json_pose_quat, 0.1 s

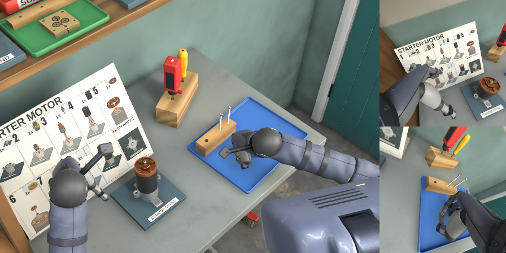R 572 -240 49, 0 0 -100, 98 -22 0, 5, tips 18 32 107, 18 60 108, 7 44 64, -10 42 58, -22 41 52. L 595 181 208, 9 -38 -92, -97 -24 0, 96, tips 15 12 123, 21 -106 124, 4 -106 125, -13 -107 122, -28 -104 102. Base. Camera -82 304 1145, 57 -33 -75, -49 -87 1
{"right": {"position": [0.572, -0.240, 0.049], "rotation": [0.001, 0.782, 0.624, -0.001], "gripper": 0.005, "thumb": [0.018, 0.032, 0.107], "index": [0.018, 0.060, 0.108], "middle": [0.007, 0.044, 0.064], "ring": [-0.010, 0.042, 0.058], "little": [-0.022, 0.041, 0.052]}, "left": {"position": [0.595, 0.181, 0.208], "rotation": [0.123, 0.771, -0.605, 0.158], "gripper": 0.096, "thumb": [0.015, 0.012, 0.123], "index": [0.021, -0.106, 0.124], "middle": [0.004, -0.106, 0.125], "ring": [-0.013, -0.107, 0.122], "little": [-0.028, -0.104, 0.102]}, "base": [0.000, 0.000, 0.000]}

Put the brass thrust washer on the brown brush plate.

{"right": {"position": [0.579, -0.194, 0.074], "rotation": [0.001, 0.748, 0.664, -0.001], "gripper": 0.000, "thumb": [0.018, 0.035, 0.105], "index": [0.019, 0.056, 0.106], "little": [-0.021, 0.041, 0.053]}, "left": {"position": [0.595, 0.182, 0.208]}}
